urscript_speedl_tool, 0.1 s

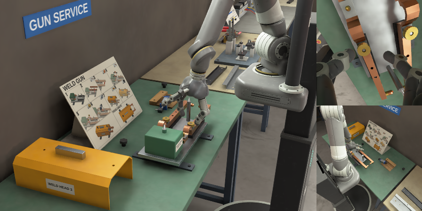R 132 717 1433, -11 99 8, -71 -14 69, 56, tips 0 -40 176, 30 122 160, 0 39 178, -30 123 158. Base. Camera 851, 0 42 91, 100 0 0

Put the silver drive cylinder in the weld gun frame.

speedl(in_tool([-0.008, 0.240, -0.004, -0.06, 0.24, 0.68]), a=5)
rq_move(82)
set_thumb([0.000, -0.079, 0.001])
set_index([0.000, 0.000, 0.000])
set_middle([0.000, 0.076, 0.001])
set_ring([0.000, 0.000, 0.000])
set_base([0.000, 0.000, 0.00])
